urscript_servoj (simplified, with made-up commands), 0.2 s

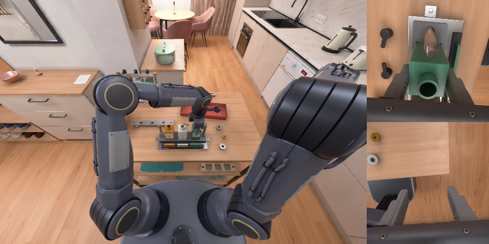R joints -53 28 -105 94 15 78 -51, 351 -420 260, 0 0 -100, 0 -100 0, 56. L joints -28 48 17 87 -30 64 149, 429 -74 124, 0 0 -100, -100 0 0, 49. Torso joints 577. Base. Head 0 53. Camera 47 -1 683, 61 0 -80, 0 -100 0
right: servoj([-0.9255, 0.4925, -1.8249, 1.6424, 0.2569, 1.3532, -0.8865])
right: rq_move(126)
left: servoj([-0.4920, 0.8341, 0.2915, 1.5110, -0.5323, 1.1244, 2.5959])
left: rq_move(142)
set_torso([0.577])
set_base([0.000, 0.000, 0.0000])
set_head([-0.0005, 0.9188])

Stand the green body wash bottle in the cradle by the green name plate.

left: servoj([-0.4929, 0.8489, 0.2834, 1.5197, -0.5379, 1.1018, 2.6015])
left: rq_move(152)
set_head([0.0017, 0.9180])
